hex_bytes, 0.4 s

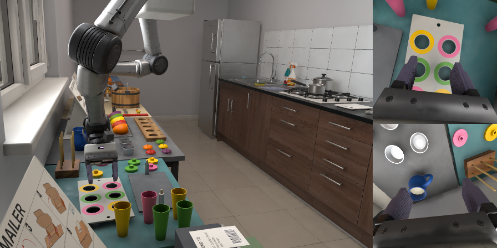R -391 277 1326, 3 99 -15, 12 -15 -98, 94. L -237 396 882, 23 76 -60, -93 0 -36, 62. Base. Camera 1262, 1 24 97, 100 -4 0

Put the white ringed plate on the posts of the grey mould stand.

80080080080080080000073C8048F1800800800572800800800
